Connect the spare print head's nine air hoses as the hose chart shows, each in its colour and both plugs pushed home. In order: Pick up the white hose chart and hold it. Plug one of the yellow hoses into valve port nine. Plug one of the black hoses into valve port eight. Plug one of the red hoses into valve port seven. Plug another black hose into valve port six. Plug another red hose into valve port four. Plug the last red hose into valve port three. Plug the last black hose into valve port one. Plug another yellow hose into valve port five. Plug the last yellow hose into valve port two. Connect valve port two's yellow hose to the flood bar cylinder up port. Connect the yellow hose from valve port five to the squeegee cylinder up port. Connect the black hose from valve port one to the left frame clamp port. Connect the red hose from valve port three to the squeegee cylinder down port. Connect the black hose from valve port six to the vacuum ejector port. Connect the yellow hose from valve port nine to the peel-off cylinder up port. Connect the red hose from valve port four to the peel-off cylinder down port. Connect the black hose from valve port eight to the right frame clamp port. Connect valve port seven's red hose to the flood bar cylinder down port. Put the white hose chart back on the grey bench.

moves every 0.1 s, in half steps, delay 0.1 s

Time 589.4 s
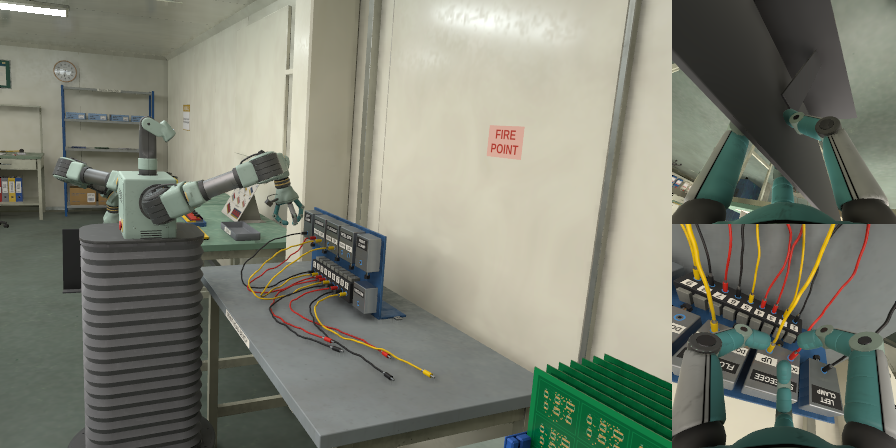C510 R465598770527596509469500595034t500475632i522512632m478513633e447539697 L245650888488597522544525414000t500507647i505494646m496494645e228563815

R539498368497528505500
R539498368498528504500
R540496366498528504500
R540498366498526504500
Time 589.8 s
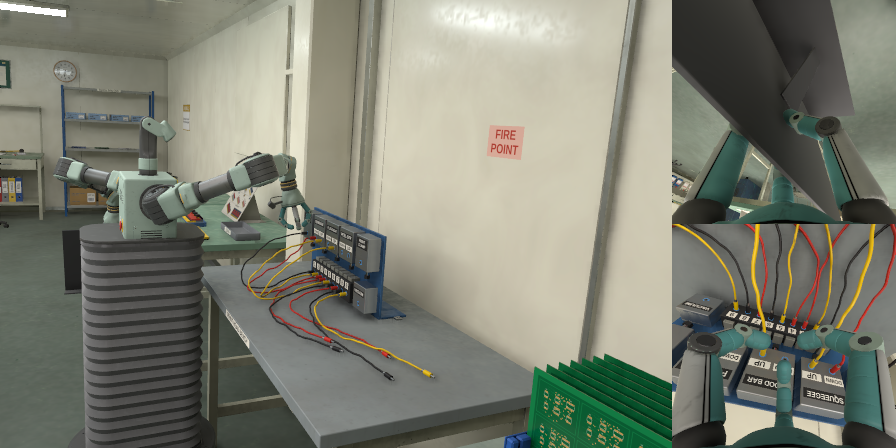C510 R472598748525597504485500599034t500475632i522512632m478513633e445539678 L245650888488597522544525414000t500507647i505494646m496494645e229563815

R540498366500526504500
R542500367500526504500
R542498367500528504500
R541498369500528504500
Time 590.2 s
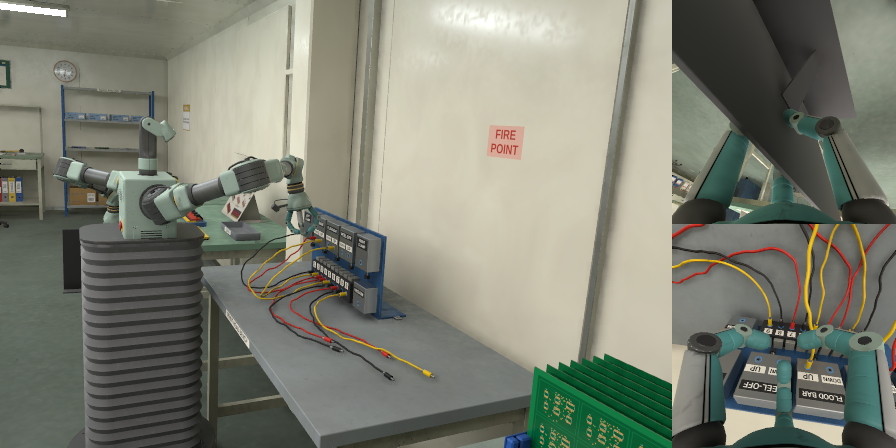C510 R479598725523597500501500600034t500475632i522512632m478513633e441543661 L245650888488597522544525414000t500507647i505494646m496494645e229563815

R541500369500528504500
R541500369500528504500
R542504367500528504500
R539510368500526504500
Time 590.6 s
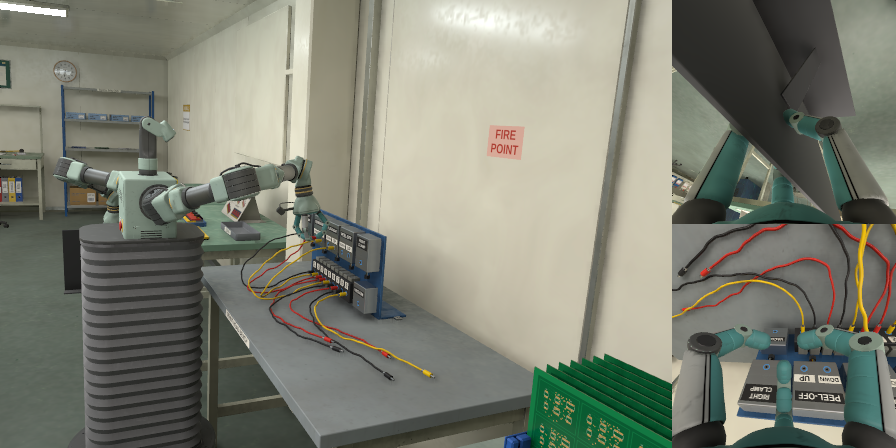C510 R486598703520598497518500598034t500475632i522512632m478513633e436547649 L245650888488597522544525414000t500507647i505494646m496494645e229563815

R539520368500526504500
R539530373500526504500
R539540375498526504500
R538550376499526502500
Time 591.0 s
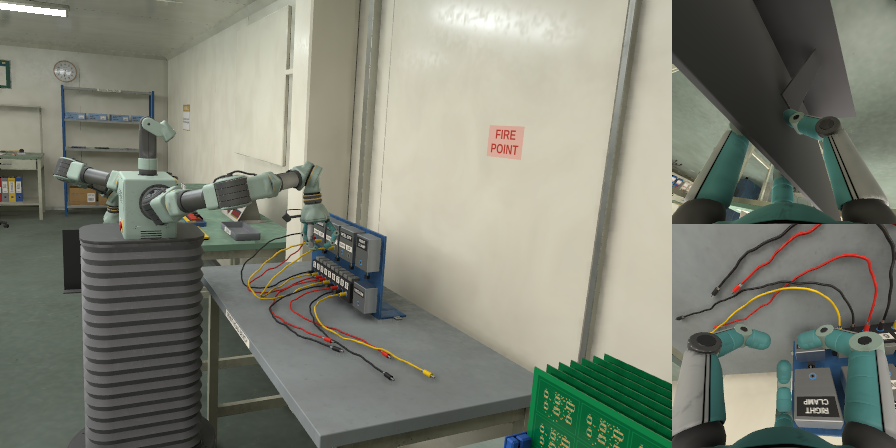C510 R494602679516599494535500594034t500475632i522512632m478513633e431554639 L245650888488597522544525414000t500507647i505494646m496494645e229563815

R536558380501524503500
R534566384501524503500e490530480
R534572388501522503500
R534576390502522501500
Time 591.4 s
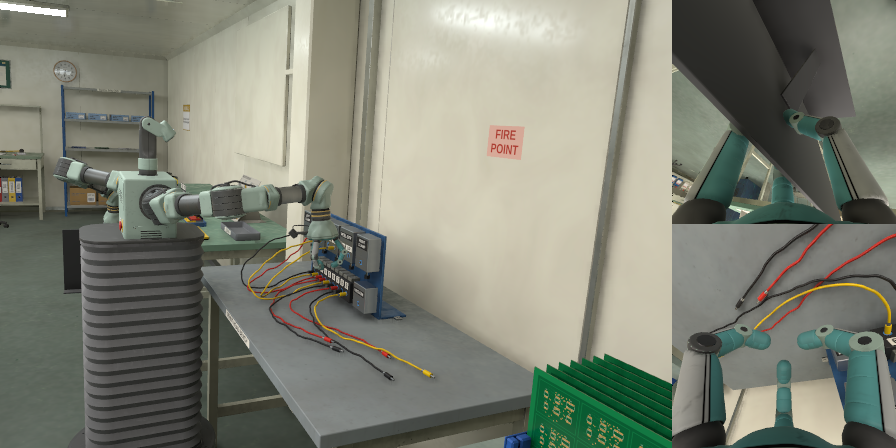C510 R499612661513599493546500589034t500475632i522512632m478513633e429559635 L245650888488597522544525414000t500507647i505494646m496494645e229563815

R532576394502522501500
R531574395502522501500
R529566405502520501500
R524554421500516500500
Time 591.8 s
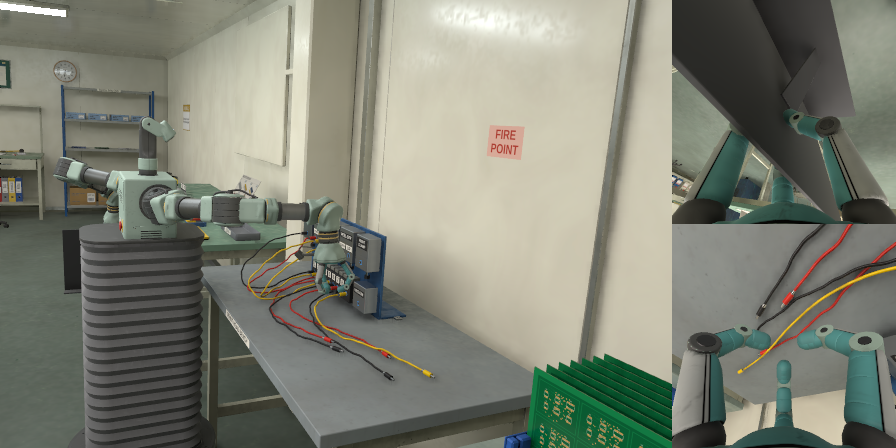C510 R505625643510599493558500582034t500475632i522512632m478513633e430564635 L245650888488597522544525414000t500507647i505494646m496494645e229563815

R516536446500510500500
R507518470
hold
hold
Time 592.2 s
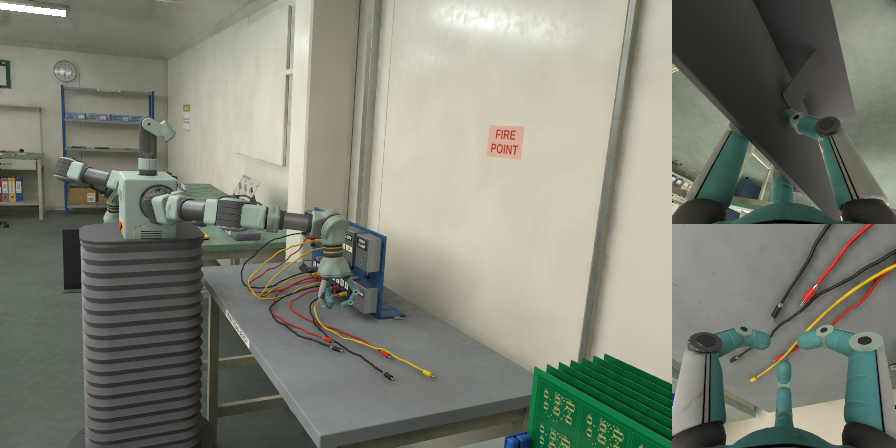C510 R508631635509599492562500578034t500475632i522512632m478513633e432568637 L245650888488597522544525414000t500507647i505494646m496494645e229563815

hold
hold
R499498497500502500500
hold
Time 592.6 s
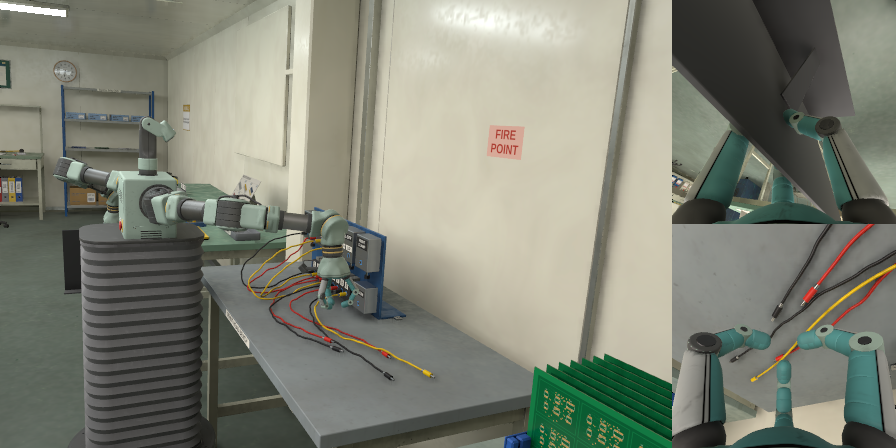C510 R508631635510599492562500578034t500475632i522512632m478513633e432568637 L245650888488597522544525414000t500507647i505494646m496494645e229563815

R499510497502500501500
R496528498503498504500
R495556497506494507500
R494582499507492508500
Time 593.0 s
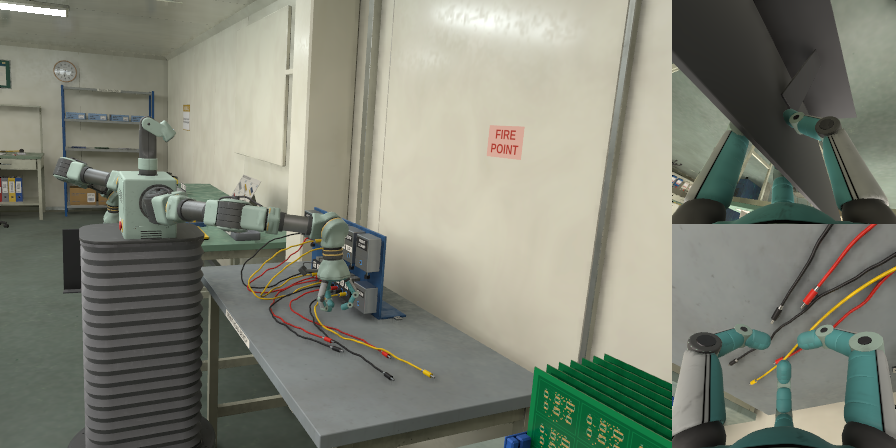C510 R507634635508599493562500578034t500475632i522512632m478513633e433569637 L245650888488597522544525414000t500507647i505494646m496494645e229563815

R492602498507490510500
R492612498507492508500
R493604497506494507500
R495586496e518542528
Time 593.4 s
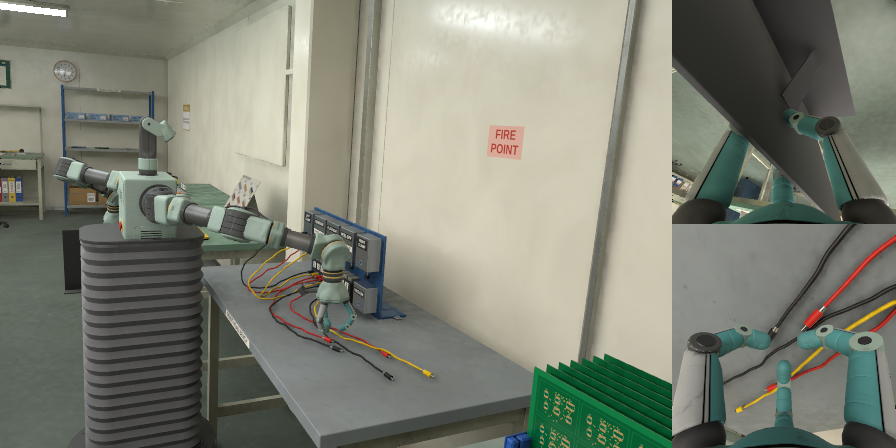C510 R506652635503600497558501581034t500475632i522512632m478513633e436576641 L245650888488597522544525414000t500507647i505494646m496494645e229563815

R497564496
R499546497
R498530499
hold
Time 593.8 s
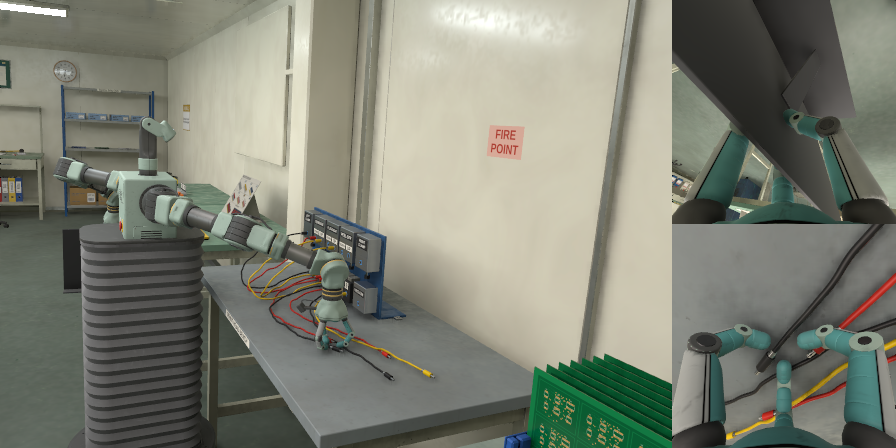C510 R506663635502600498557500582034t500475632i522512632m478513633e438583645 L245650888488597522544525414000t500507647i505494646m496494645e229563815

Rt500503500i497499501m504498500
R499508497i497499501
Rt500503501
R500508496t500503501i497499502m504498501
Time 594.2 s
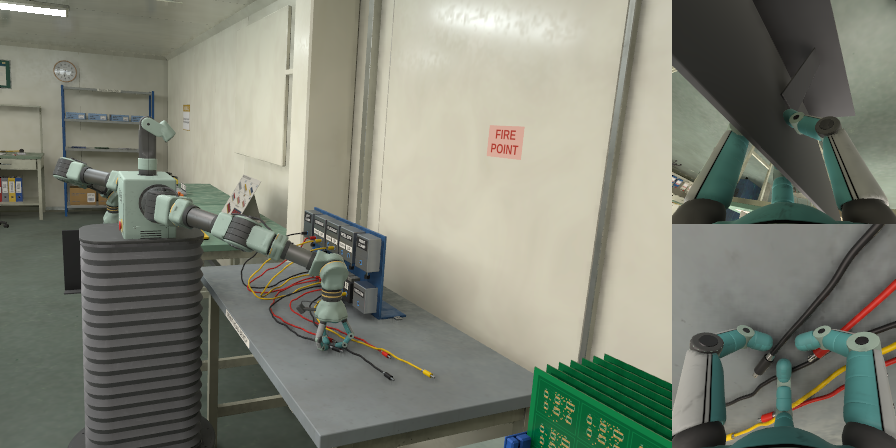C510 R506663635502600498558500582027t500478632i519510631m482511632e439584646 L245650888488597522544525414000t500507647i505494646m496494645e229563815

Ri497499502
Rt500503501m504498501
Rt500503501i496498501m504498500
Rt500503500m504498500
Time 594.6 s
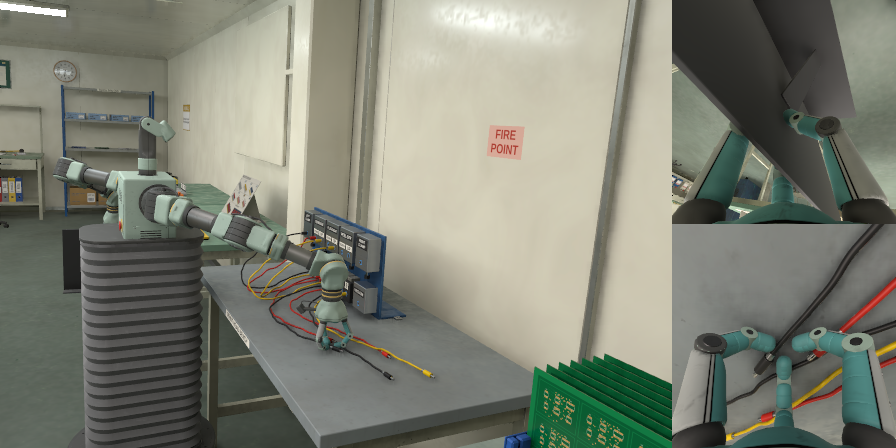C510 R506663635502600498558500582020t500481632i516509632m485509632e439584646 L245650888488597522544525414000t500507647i505494646m496494645e229563815

Rt500503500i496498501m504498500
Rt500503501i497498501m504498501
Rt500503501i497498501m504498501
Rt500504501i497498501m504498501
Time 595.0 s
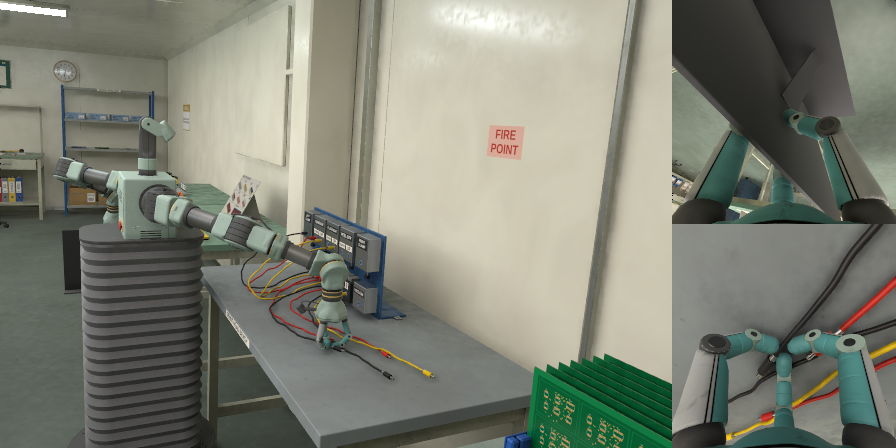C510 R506663635502600498558500582011t500485632i512506632m489507632e439584646 L245650888488597522544525414000t500507647i505494646m496494645e229563815

Rt500504500i496498500m504497500
Rt500504500i496498500m504497500
Rt500499500i498499500m505497500
Ri501500500
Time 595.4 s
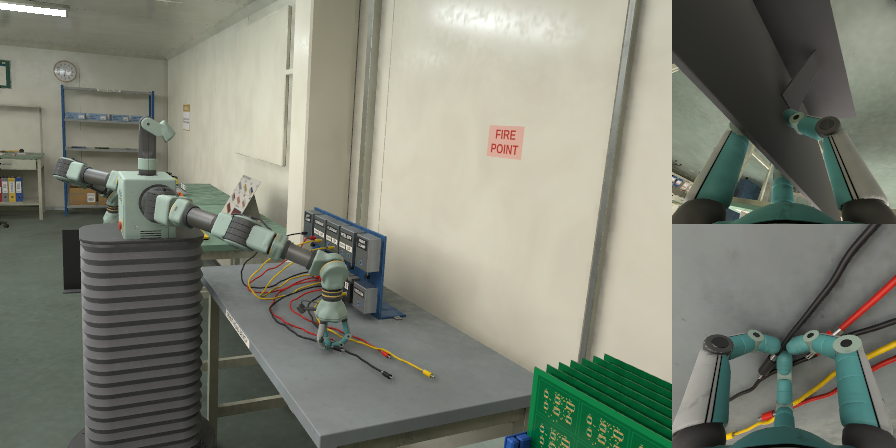C510 R506663635503600498558500582007t500487633i510506633m491506633e439584646 L245650888488597522544525414000t500507647i505494646m496494645e229563815

Rm505496500
Rm505497500
Rt500502499i497499499m502498498
Rt500506497i493496496m506496495
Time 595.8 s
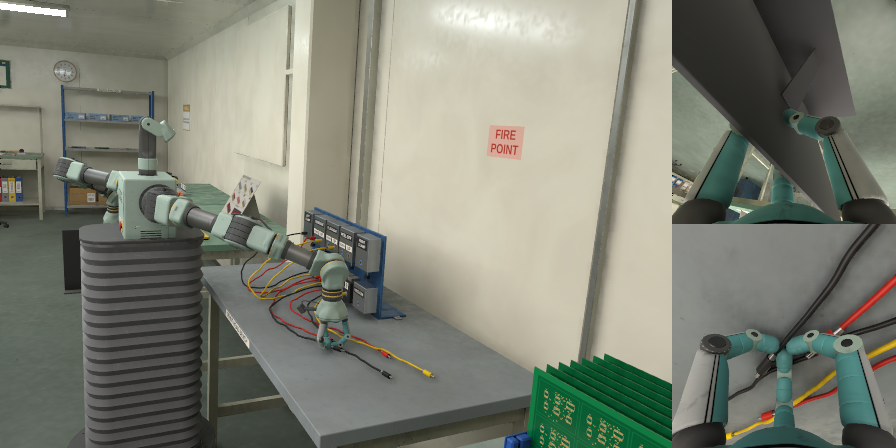C510 R506663635503600498558500582007t500485633i510506632m494504633e439584646 L245650888488597522544525414000t500507647i505494646m496494645e229563815

Rt500508495i490494493m509494492
Rt500508496i490494493m510493492
Rt500508496
hold
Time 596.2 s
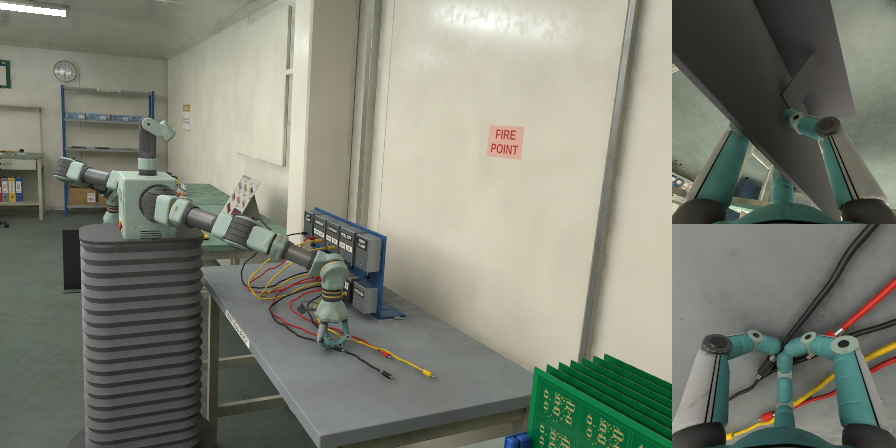C510 R506663635503600498558500582003t500487631i507505631m495504631e439584646 L245650888488597522544525414000t500507647i505494646m496494645e229563815

R497506496
R497498496
R497490496
R496480498
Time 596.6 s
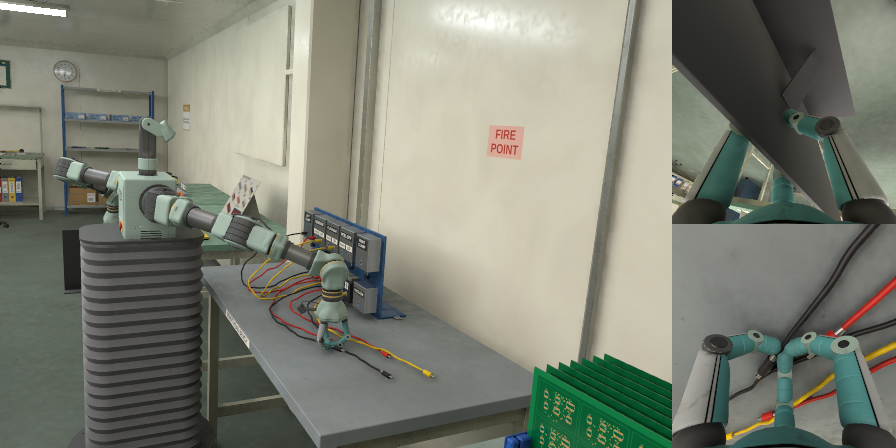C510 R506663635503600498557500582003t500487632i507505631m495504632e439583646 L245650888488597522544525414000t500507647i505494646m496494645e229563815

R496470498t500507497i493495495m508494494
R494458499t500504498i496497497m505496496
R492452503i497497498m504496497
R489444504t500504498
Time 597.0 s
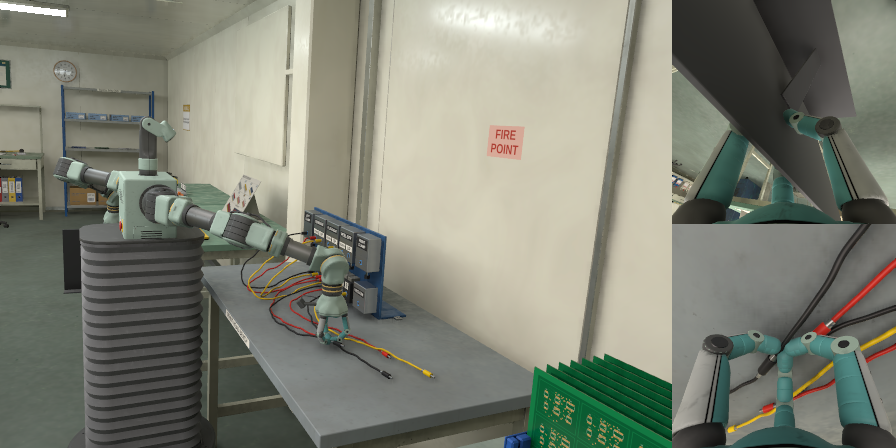C510 R505658635502600498557500582003t500487632i507505632m495504632e437581644 L245650888488597522544525414000t500507647i505494646m496494645e229563815

R489442508
R489458504i496497497
R495478502
hold
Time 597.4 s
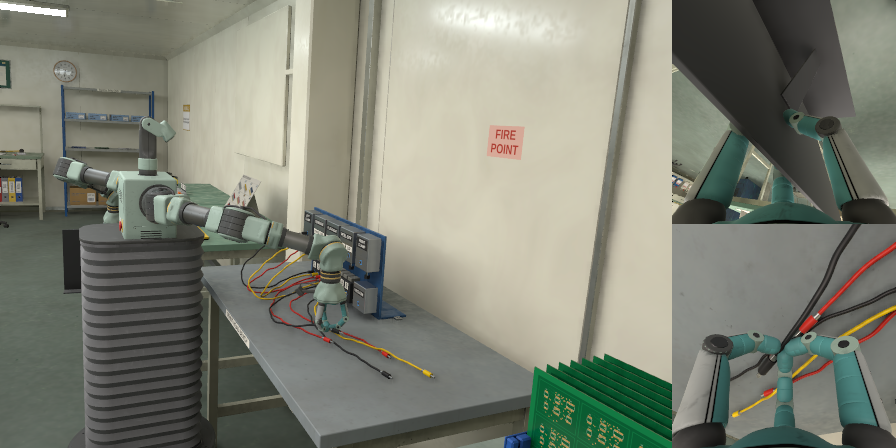C510 R504650637502600498557500582003t500487632i507505632m495504632e434576639 L245650888488597522544525414000t500507647i505494646m496494645e229563815

hold
R499498497
hold
hold
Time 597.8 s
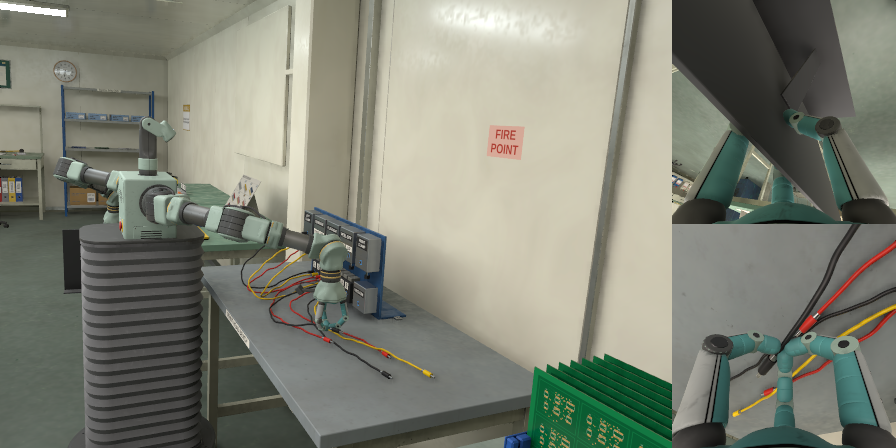C510 R504649637502600498557500582003t500487632i507505632m495504632e434575639 L245650888488597522544525414000t500507647i505494646m496494645e229563815

hold
hold
hold
hold
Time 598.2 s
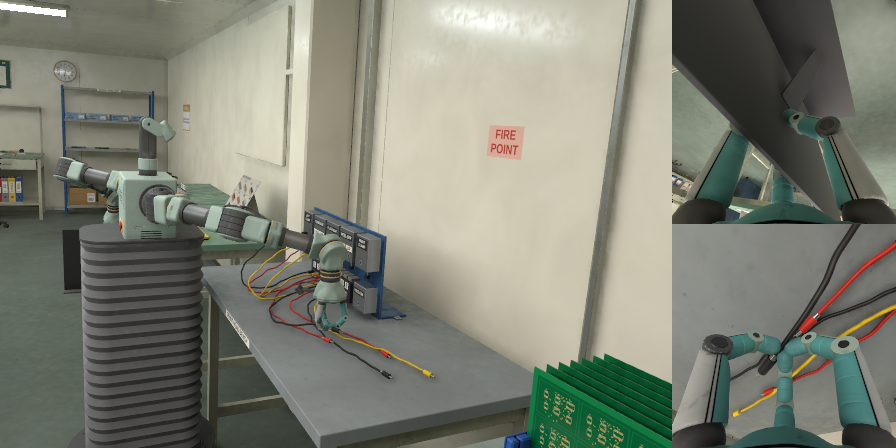C510 R504649637502600498557500582003t500487632i507505632m495504632e434575639 L245650888488597522544525414000t500507647i505494646m496494645e229563815

hold
hold
hold
R498496499
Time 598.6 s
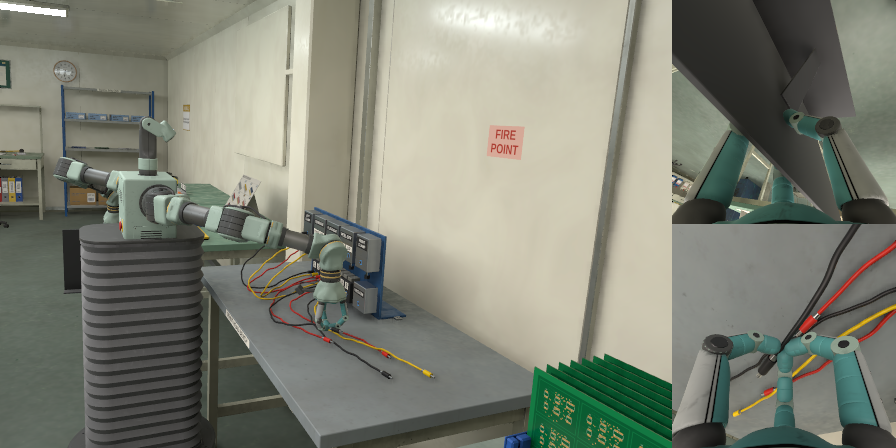C510 R504649637502600498557500582003t500487632i507505632m495504632e434575639 L245650888488597522544525414000t500507647i505494646m496494645e229563815

R497478505500496500500
R499454513500490500500
R498424523500486500500e490460493
R496400531500482500500
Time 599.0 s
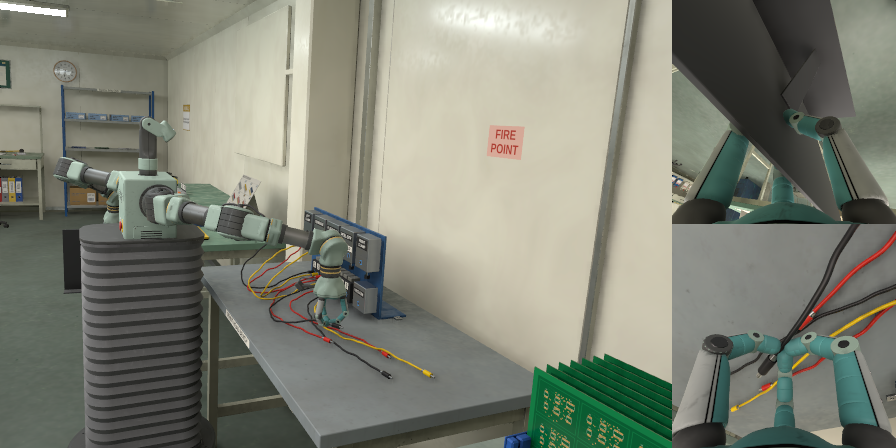C510 R504643639502600498554500584003t500487632i507505632m495504632e433572638 L245650888488597522544526414000t500507647i505494646m496494645e229563815

R494386537500480500500
R495380540500478500500
R494376541502476501500t500505497i495496496m505495495
R495376544502474501500t500506497i494496496m506495495
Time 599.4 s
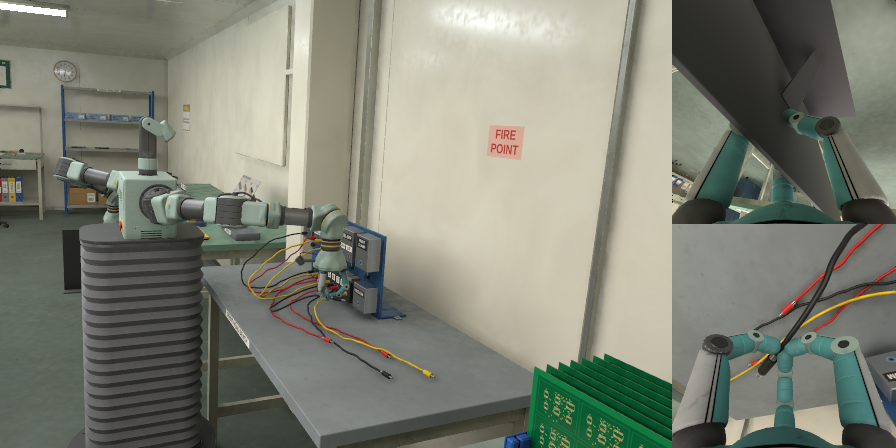C510 R503623646503600498543500590003t500487632i507505632m495504632e432564637 L245650888488597522544525414000t500507647i505494646m496494645e229563815

R493380552500470500500t500507496i493495495m507494494
R492388560500466500500i492494494m508494493
R491406566500462500500i493495495m508494494
R490428573500458500500t500504498i496497498m504496497
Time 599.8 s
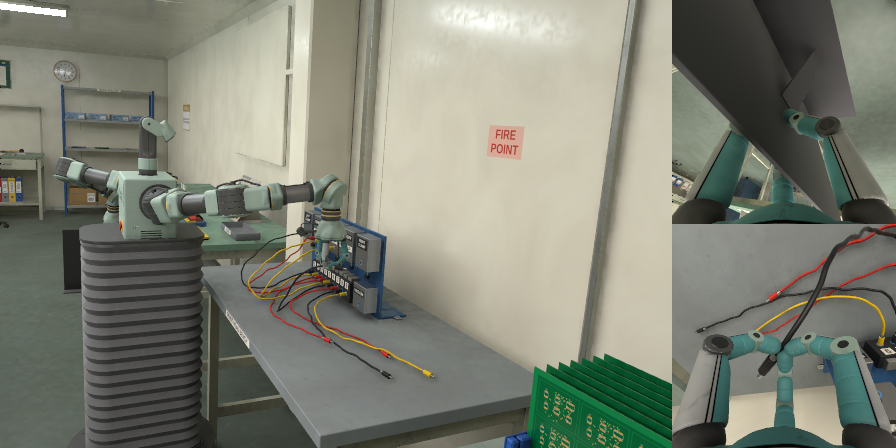C510 R502604656503600499524500597002t500487633i507505632m495504632e433557640 L245650888488597522544525414000t500507647i505494646m496494645e229563815

R491456575500456500500
R492480578500456500500i496497497e511482523
R491510575499456502500t500505497m505496496
R491536575502456501500
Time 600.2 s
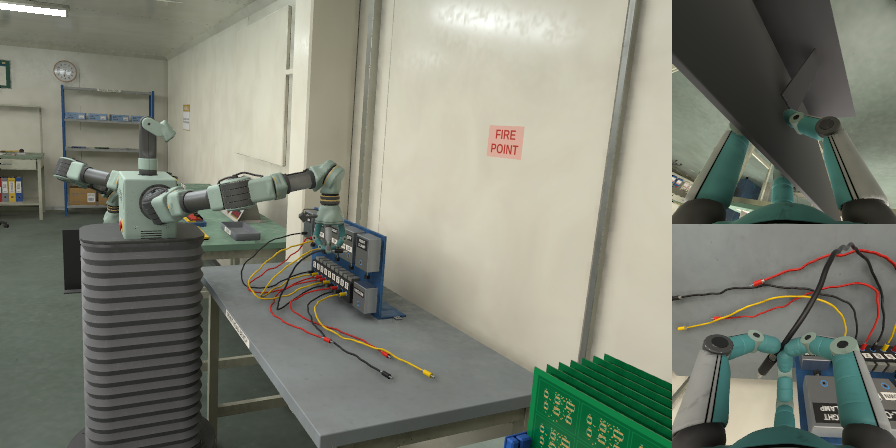C510 R501598668504600500502500600003t500487633i507505632m495504633e434554643 L245650888488597522544525414000t500507647i505494646m496494645e229563815

R492564574502458501500
R491586571502460501500
R493602563502464501500
R493614554502468501500
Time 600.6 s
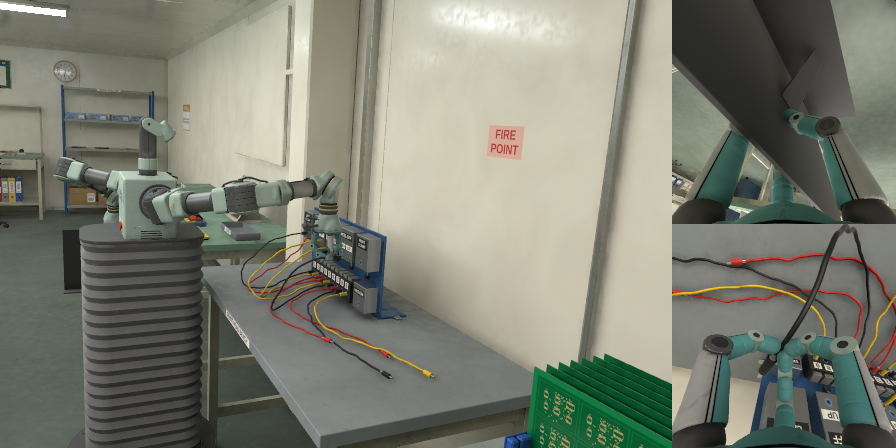C510 R500610681503600500477500597003t500487633i507505632m495504633e437557646 L245650888488597522544525414000t500507647i505494646m496494645e229563815

R495618548501472498500t500506497i495496496m506495495
R495618544501474498500t500507496i494495495m507494494
R499614544501476498500i493495494m508494493e517546521
R506608540503478499500t500508495i492494493m509493492e521544530
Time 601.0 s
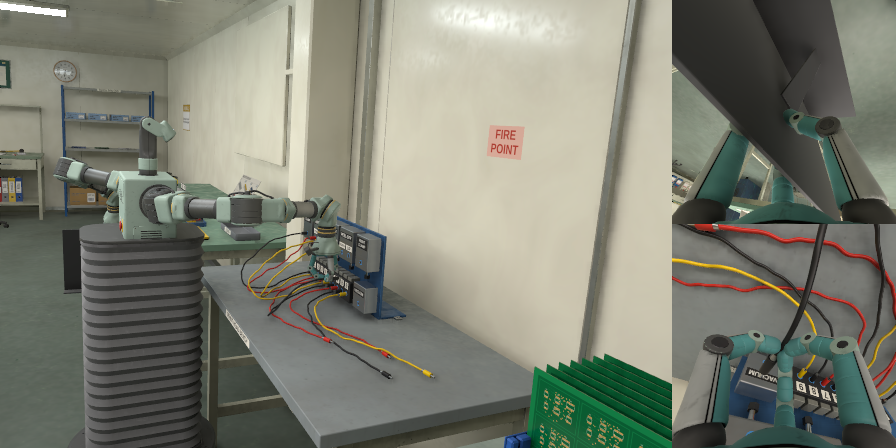C510 R499630690503600501460500592002t500487633i507505632m495504633e440566648 L245650888488597522544525414000t500507647i505494646m496494645e229563815

R517592534503484499500t500509494i491494492m510493491
R526576530501488498500i491493492
R537560526
R544550525
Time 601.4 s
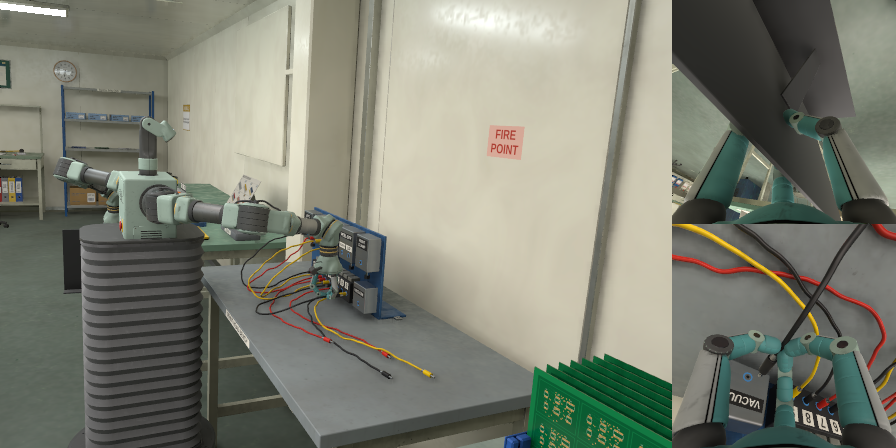C510 R502646697503600502452500588002t500487633i507505632m496504632e444573654 L245650888488597522544525414000t500507647i505494646m496494645e229563815

R547540522
R543534518t500508495i492494494m509493493
R528522511t500509495i491494493m510493492
Rt500506496i494495495m507495494
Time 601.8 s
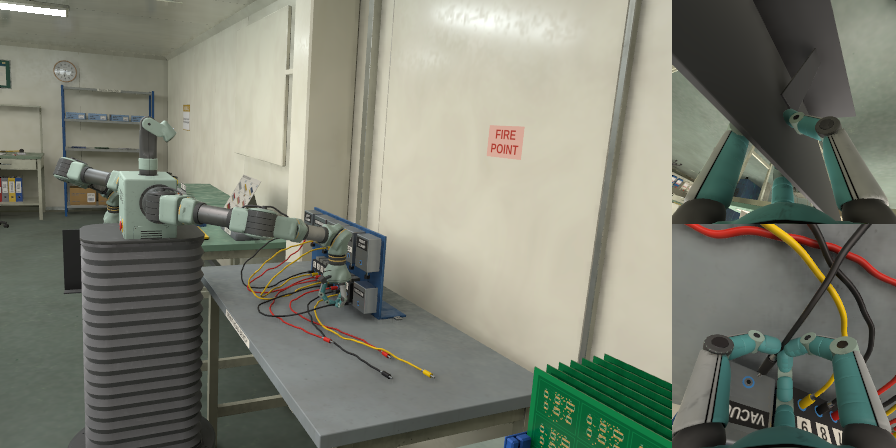C510 R510653701503600502451500587002t500487633i507505632m496504632e448579664 L245650888488597522544525414000t500507647i505494646m496494645e229563815

R504500497t500505497i496497497m505496496
hold
hold
hold
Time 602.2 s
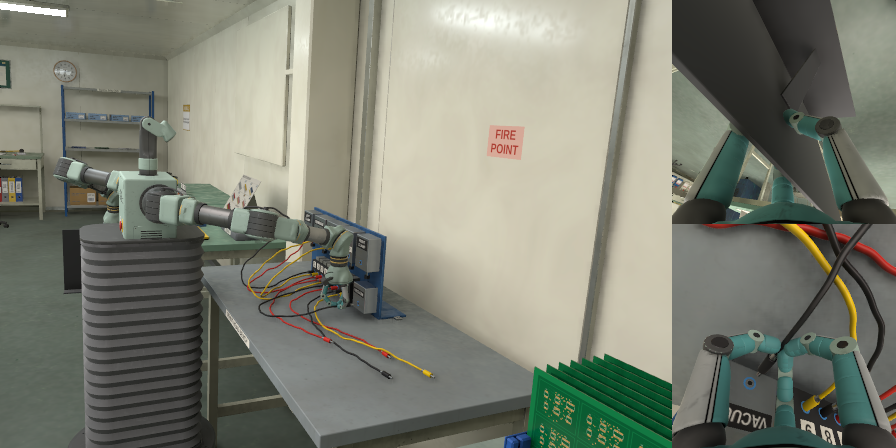C510 R511654701503600502451500587002t500487633i507505632m495504633e449580666 L245650888488597522544525414000t500507647i505494646m496494645e229563815

hold
hold
hold
R505496498502502501500
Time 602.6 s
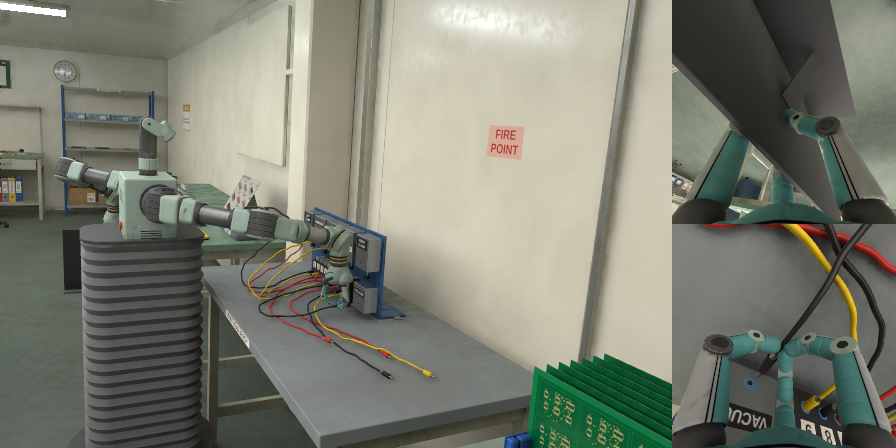C510 R511654701503600502451500587002t500487633i507505632m495504633e449580666 L245650888488597522544525414000t500507647i505494646m496494645e229563815

R511494501
R514492502500504500500
R514494502500504500500
R513496501500504500500i496496497
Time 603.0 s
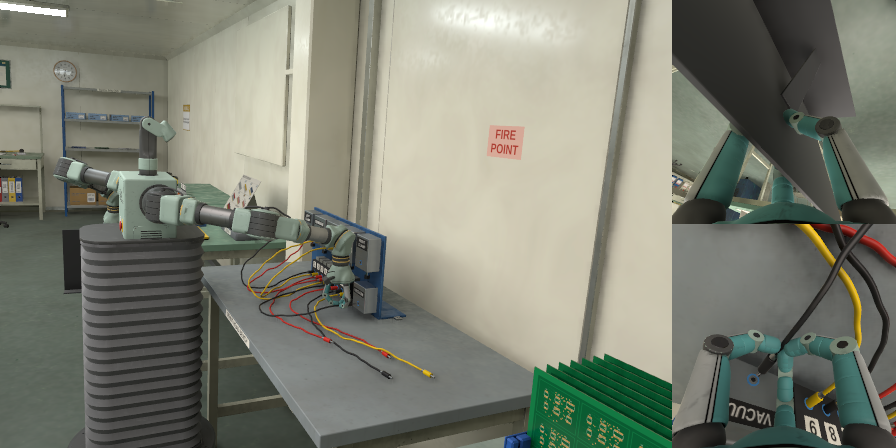C510 R513653702503600502453500588002t500487633i507505632m495504633e450580669 L245650888488597522544525414000t500507647i505494646m496494645e229563815

R512498503
R510502502
R508502502i496496496
R508504502
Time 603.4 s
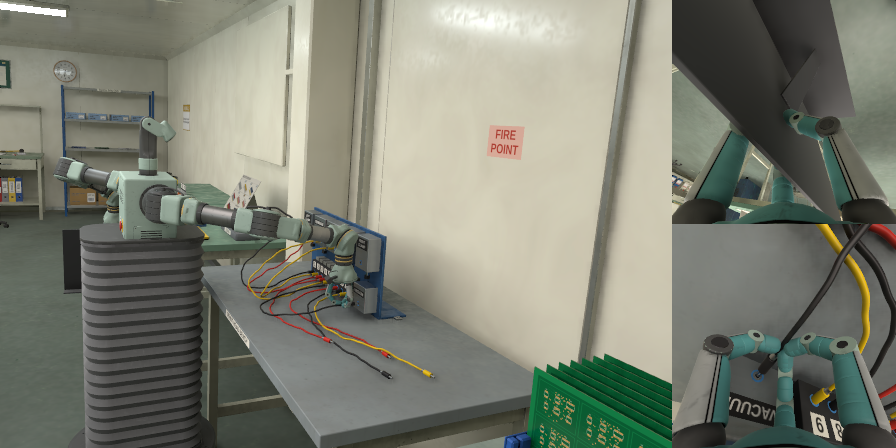C510 R515654703503600502454500589002t500487633i507505632m495504633e451581672 L245650888488597522544525414000t500507647i505494646m496494645e229563815

R508502502
R508500502i496497497
R508496502i496496496
R506496501503500493500t500507496i495496496m506494495
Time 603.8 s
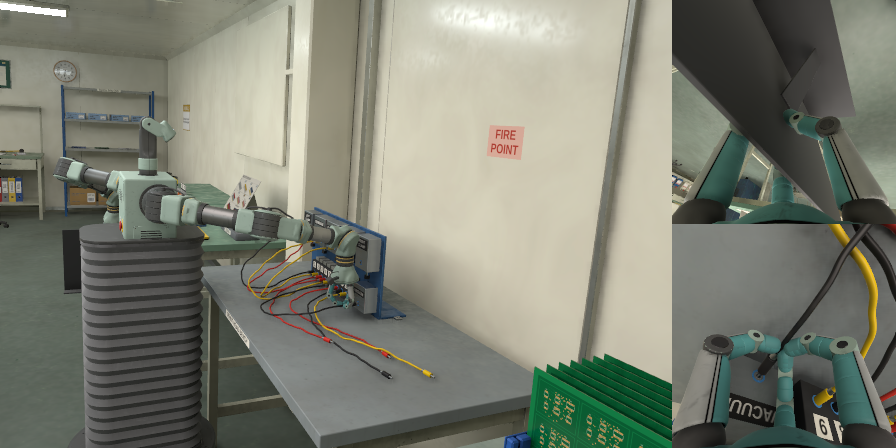C510 R516654703503600502454500589002t500487633i507505632m496504633e451581674 L245650888488597522544525414000t500507647i505494646m496494645e229563815

R506496501508500484500i494495495m508494494
R506496501510500478500t500508495i492494494m509493493
R508496502513500477500t500509494i491494493m510493492
R505496503509500485500t500510494i490493492m511492491
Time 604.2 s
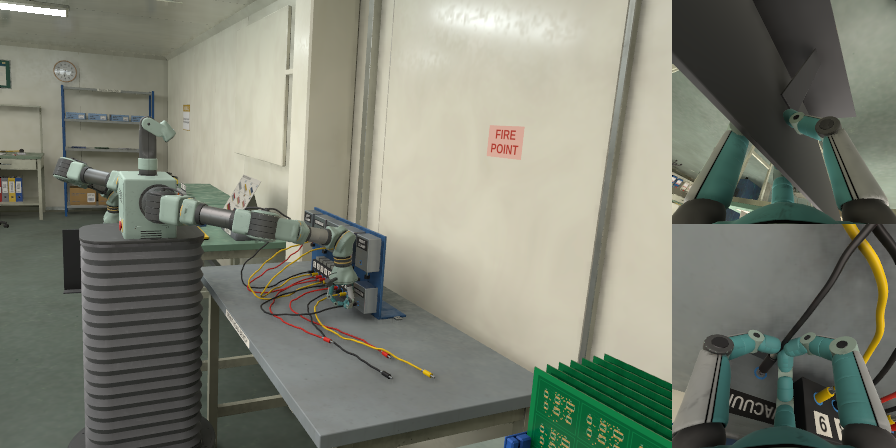C510 R516654704511599505454501589002t500487633i507505632m496504633e450581669 L245650888488597522544525414000t500507647i505494646m496494645e229563815

hold
hold
hold
R504496500501500498500
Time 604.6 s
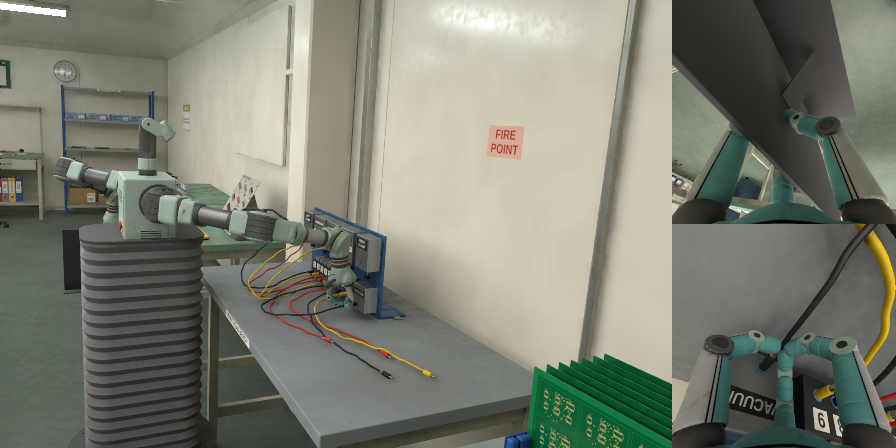C510 R517654704516598508454501589002t500488633i507505632m496504633e448581665 L245650888488597522544525414000t500507647i505494646m496494645e229563815

Rt500502499i499498500m501498499
Rt500505497i495496497m505495496
Rt500508494i491494493m509493492
Rt500510493i489493491m511492490
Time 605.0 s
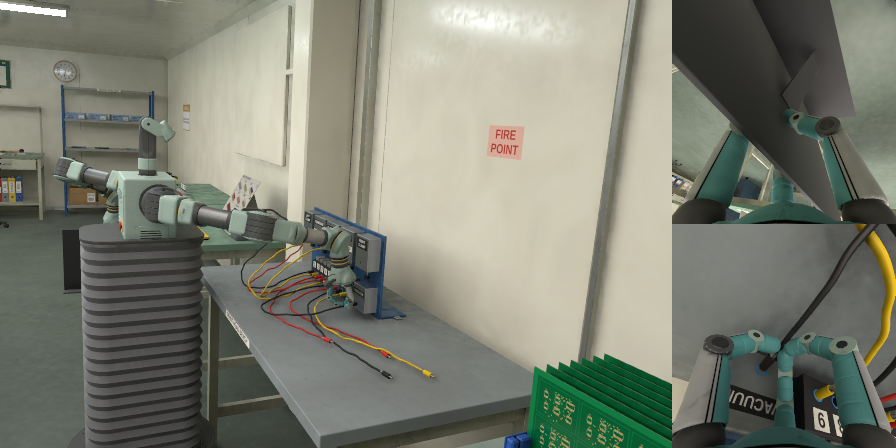C510 R517654704517598508454501589002t500487634i507505633m496504633e448581664 L245650888488597522544525414000t500507647i505494646m496494645e229563815

R504496500504500491500t500515489i484490485m517489483
R506496501509500480500t500520484i478486477m522486475e483492461
R506496501515500467500
R505494503520500463500t500519485
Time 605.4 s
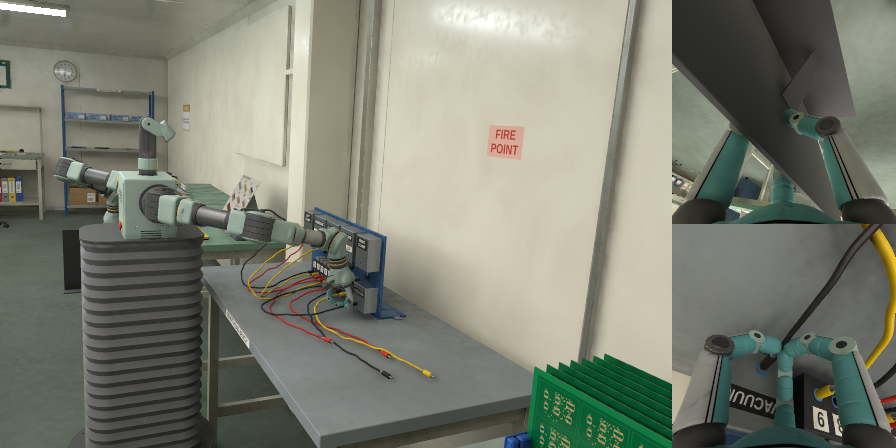C510 R517654704523597510454502589001t500488633i506505632m496504633e447581662 L245650888488597522544525414000t500507647i505494646m496494645e229563815

R506494505518500466500
R510494507
R512494508507498490500
R515494511
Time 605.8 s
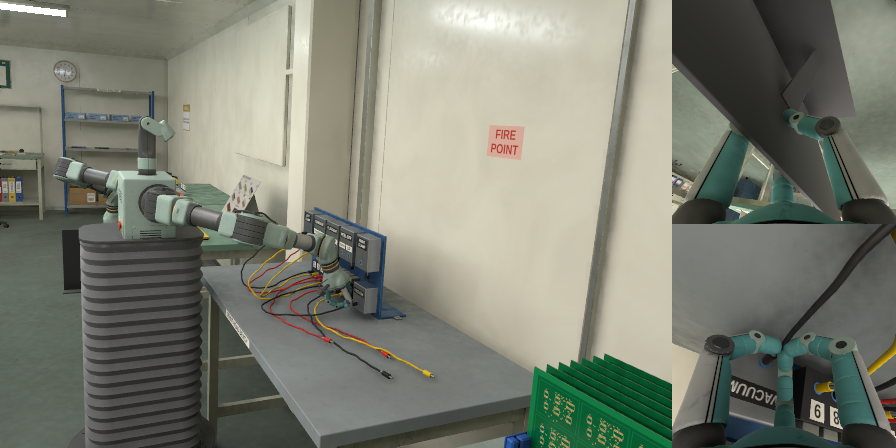C510 R518654704538591517454502589001t500488633i506505632m496504632e443582652 L245650887488597522544525414000t500507647i505494646m496494645e229563815

R516492512
R516494512
R517494510
R517494510
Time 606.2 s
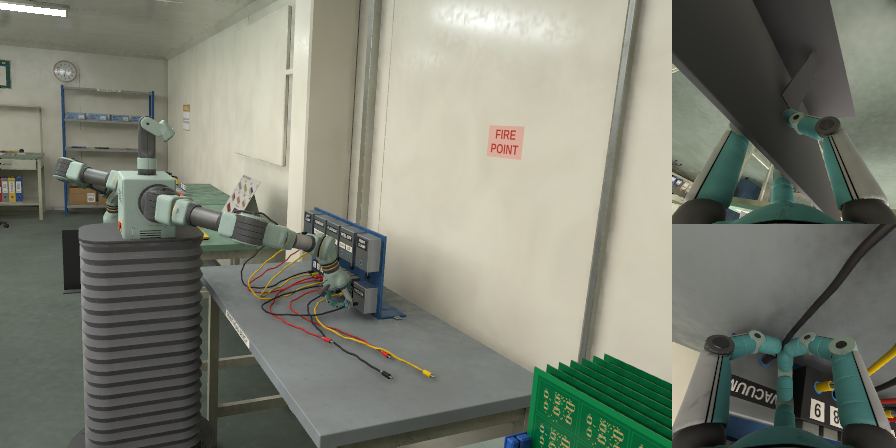C510 R518654705539590518454502589001t500488633i506505632m496504632e443582653 L244650888488597522544525414000t500507647i505494646m496494645e229563815

hold
hold
R514496509
R515496509
R516494514
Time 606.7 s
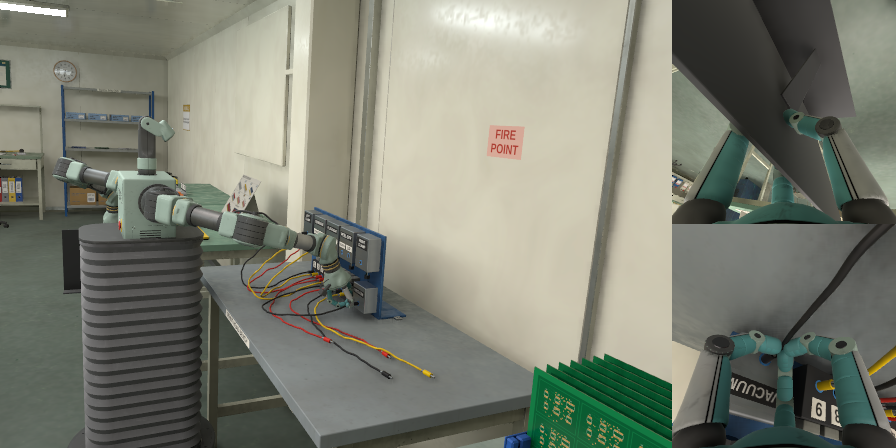C510 R519654705539590518454502589001t500488633i506505632m496504632e443582653 L244650888488597522544525414000t500507647i505494646m496494645e229563815

R517492517
R517490515
R519490511
R521492507
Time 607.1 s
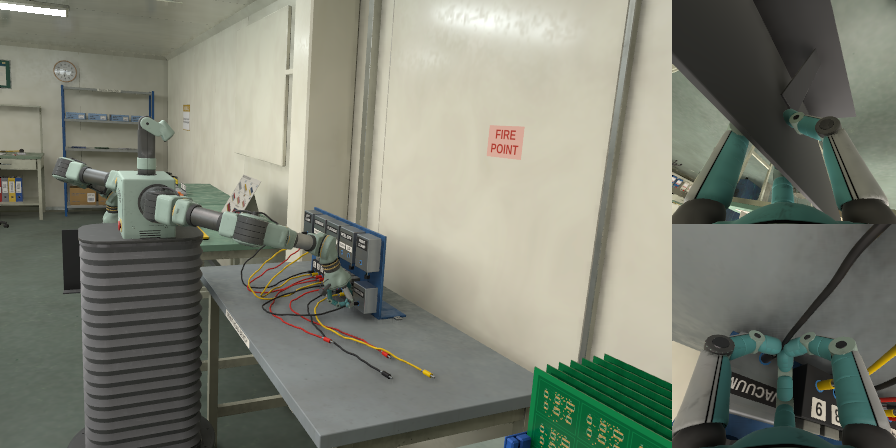C510 R519654705539591518454502589001t500488633i506505632m496504632e443582654 L244650887488597522544525414000t500507647i505494646m496494645e229563815

R522494506
R522498506
R521500507
R520502509
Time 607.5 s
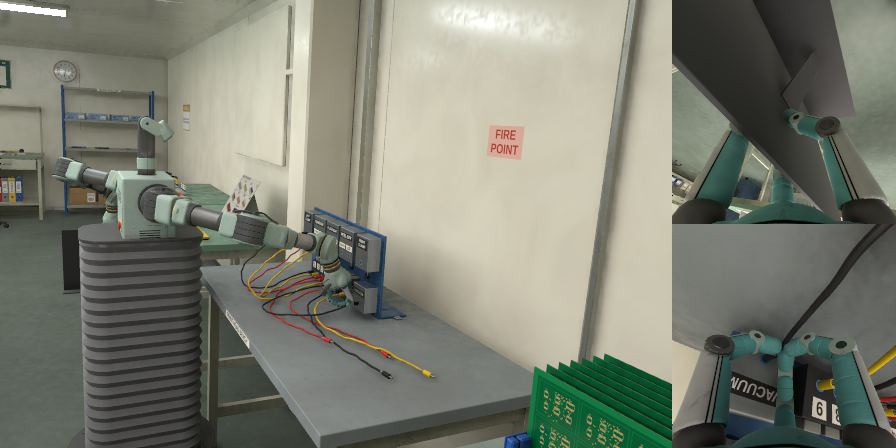C510 R519653705539591518454502589001t500488633i506505632m496504632e443582654 L244650887488597522544525414000t500507647i505494646m496494645e229563815

R519504511
R518504513m521486477
R517502517
R516500518
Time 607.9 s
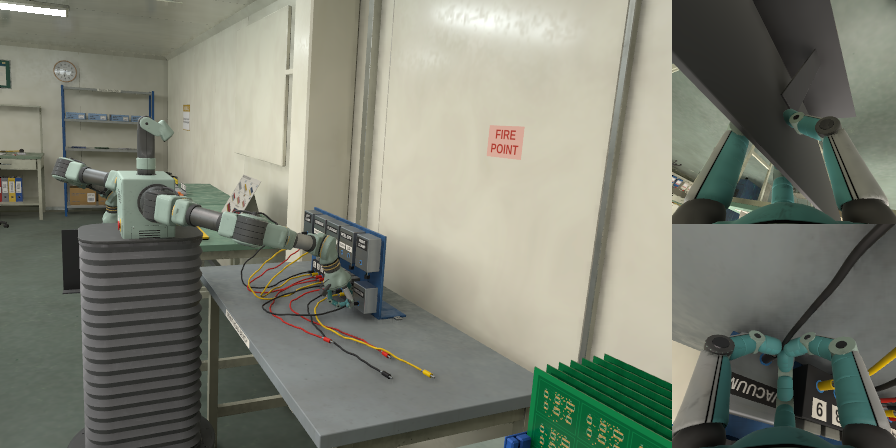C510 R519654705539590518454502589001t500488632i506505632m496504632e443582654 L244650887488597522544525414000t500507647i505494646m496494645e229563815

R516496518503500499500
R517496515
R519496511
hold
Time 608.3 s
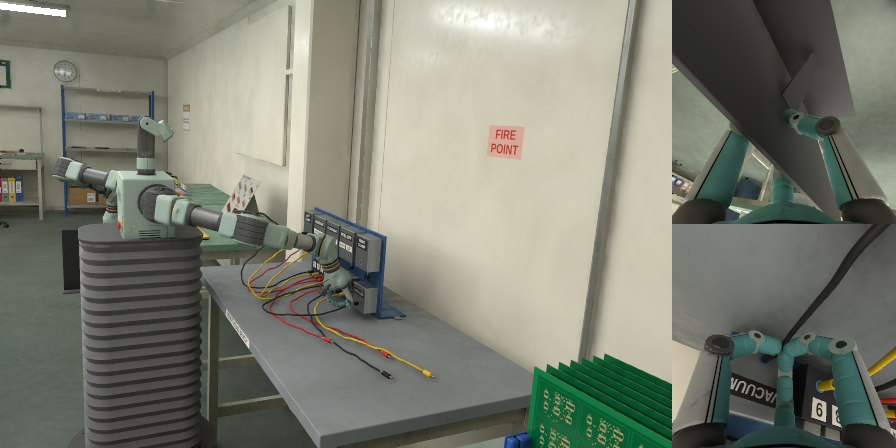C510 R519654705539590518455502589001t500488632i506505632m496504632e443582654 L244650887488597522544525414000t500507647i505494646m496494645e229563815

hold
R519496511
hold
hold
R511498505t500516487i481488481m519488480
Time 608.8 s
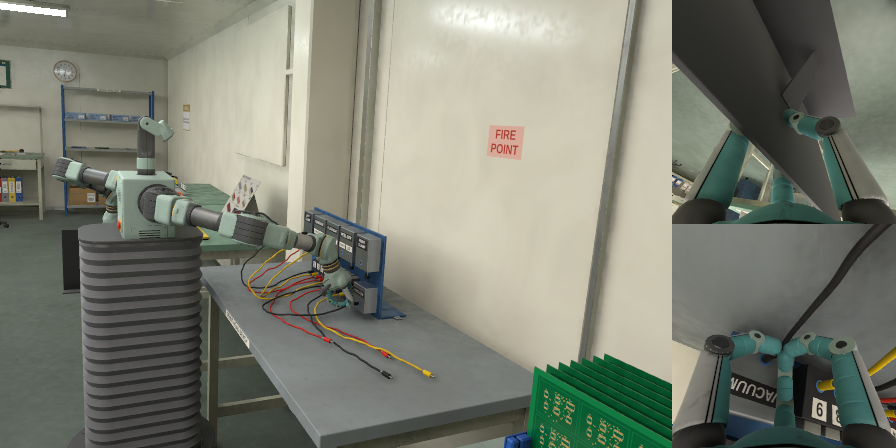C510 R519654705539590518455502589001t500488632i506505632m496504632e443582654 L244650887488597522544525414000t500507647i505494646m496494645e229563815

R504498500t500507493i492494491m507494490
R503498499t500496499i506502499m492503499
Rt500492500i511505501m487506501
Rt500492501i513506503m485508503
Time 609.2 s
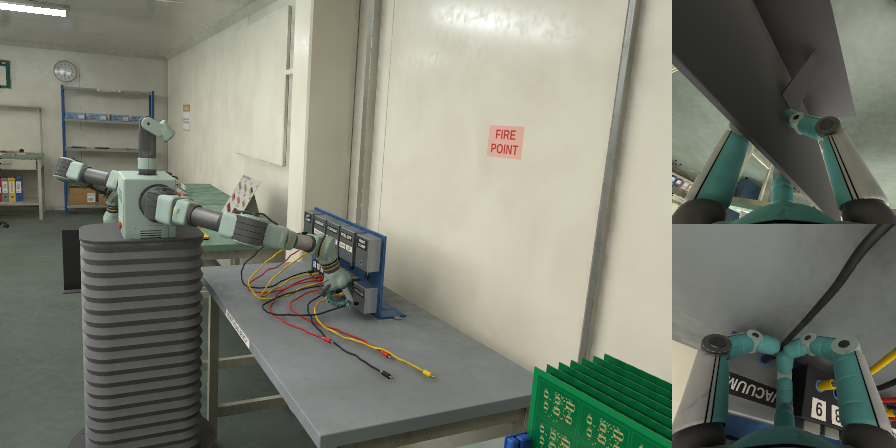C510 R519654705540590518454502589005t500485632i508505629m494504630e443582652 L245650888488597522544525414000t500507647i505494646m496494645e229563815

Rt500494501i510505503m490505502
Rt500498500i503502501
Rt500501500
R501498498m497500501
